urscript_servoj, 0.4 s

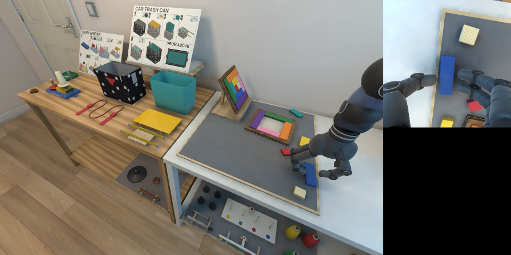R joints 122 47 -121 130 -72 12 82, 590 -247 26, 0 0 -100, 4 100 0, 40, tips 0 -32 158, 15 31 161, -15 31 161. Torso joints 466. Base. Camera 134 24 529, 70 26 -66, 35 -94 -1
servoj([2.1286, 0.8160, -2.1123, 2.2679, -1.2496, 0.2020, 1.4265])
rq_move(188)
set_thumb([0.000, -0.032, 0.158])
set_index([0.015, 0.031, 0.161])
set_middle([-0.015, 0.031, 0.161])
set_torso([0.466])
set_base([0.000, 0.000, 0.0000])

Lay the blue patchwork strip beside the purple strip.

servoj([2.1191, 0.8141, -2.1134, 2.2685, -1.2454, 0.1909, 1.4288])
rq_move(187)
set_index([0.015, 0.031, 0.160])
set_base([0.000, 0.000, -0.0002])
